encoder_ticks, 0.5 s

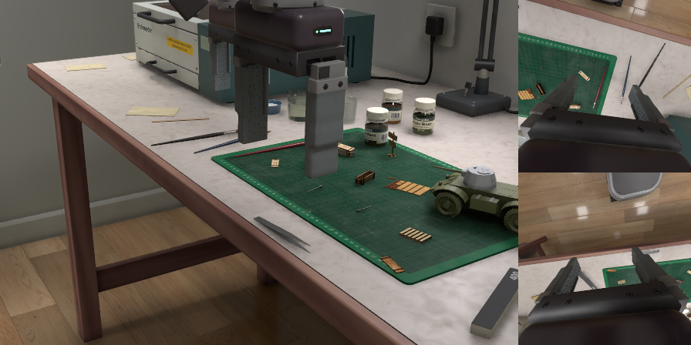R joints 18 1 57 99 0 24 -18, 342 -279 174, 0 0 -100, 0 100 0, 94. L joints -10 55 14 75 0 37 10, 533 106 113, 0 0 -100, 0 100 0, 94. Torso joints 794. Camera 3 -748 374, 52 77 -37, 83 -55 0
2251,2055,2694,3176,2049,2316,1844,94,1935,2669,2209,2899,2047,2464,2162,94,794

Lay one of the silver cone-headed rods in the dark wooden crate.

2251,2041,2687,3181,2049,2331,1845,94,1935,2654,2213,2901,2047,2472,2162,94,753
